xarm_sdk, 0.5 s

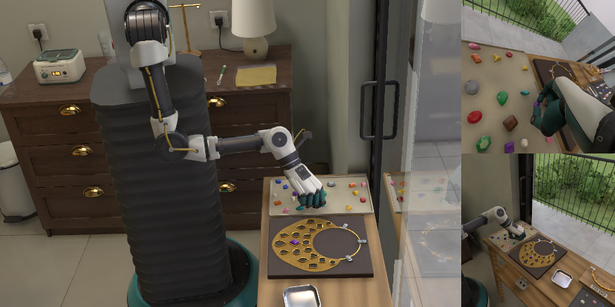R 404 -394 15, 0 0 -100, 58 -82 0, 2, tips 18 34 106, 19 58 107, 6 43 70, -10 40 62, -21 39 56. Base. Camera 147 -1714 1086, 3 84 -54, 99 -10 -10
arm.set_servo_cartesian([404.0, -394.1, 15.1, -179.8, 0.0, 35.1])
arm.set_gripper_position(18)
arm.move_thumb(18.2, 33.8, 106.0)
arm.move_index(18.7, 58.3, 107.4)
arm.move_middle(6.0, 43.3, 70.1)
arm.move_ring(-9.7, 39.7, 62.2)
arm.move_little(-21.1, 39.4, 56.4)
base.move(0.0, 0.0, 0.0)

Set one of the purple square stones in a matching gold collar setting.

arm.set_servo_cartesian([407.5, -463.9, 34.3, -179.7, 0.0, 64.7])
arm.set_gripper_position(0)
arm.move_thumb(18.5, 37.7, 104.1)
arm.move_index(19.3, 54.5, 105.7)
arm.move_middle(6.1, 44.3, 65.1)
arm.move_ring(-9.7, 40.7, 58.2)
arm.move_little(-21.3, 41.3, 52.2)
base.move(-0.1, -0.1, 0.0)
